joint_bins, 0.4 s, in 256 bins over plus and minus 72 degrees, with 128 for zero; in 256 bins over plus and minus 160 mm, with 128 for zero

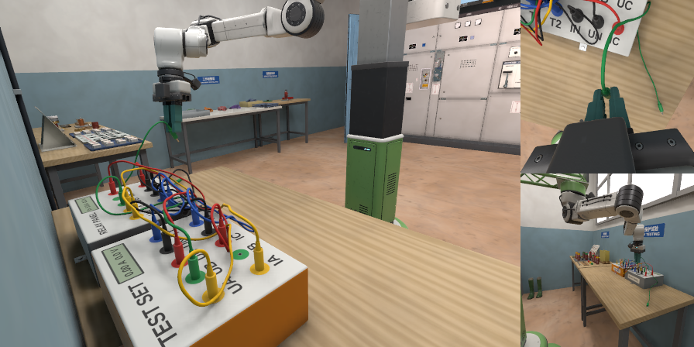R joints 64 91 -106 129 76 -67 35, 780 -40 230, 14 12 -98, 53 -85 -3, 11. Torso joints 576. Base. Camera 1010 742 335, -52 -80 -31, -83 56 -6

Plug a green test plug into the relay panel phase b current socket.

122 110 130 113 94 152 126 0 127 128 128 128
